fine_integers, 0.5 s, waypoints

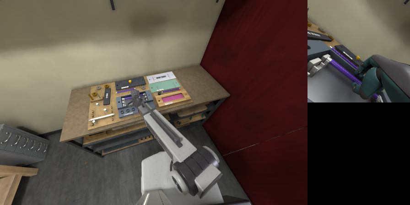R 702 297 886, 42 9 -90, 88 20 43, 22, tips 14 29 121, 24 66 123, 6 67 123, -8 28 70, -18 31 62. Base. Camera 27 165 1658, 60 -6 -80, -9 -100 0
70217,29732,88580,17632,21961,4941,2234,1436,2899,12132,2372,6585,12264,616,6682,12259,-812,2837,6978,-1752,3076,6160,0,0,0

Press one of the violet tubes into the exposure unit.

70547,29796,89204,19423,23924,1187,2310,1453,2921,12137,2372,6687,12264,610,6691,12257,-915,3122,7744,-1765,3273,7005,-1,-30,0
